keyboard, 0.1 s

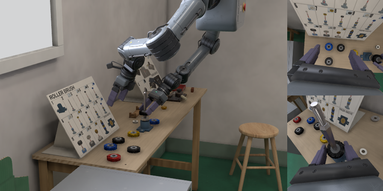R 8 610 2050, -67 64 -38, -49 0 87, 56. L -121 488 1802, -40 90 18, 42 0 91, 94. Base. Camera 709, 0 25 97, 100 0 0

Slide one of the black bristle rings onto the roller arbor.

R> f5 x10
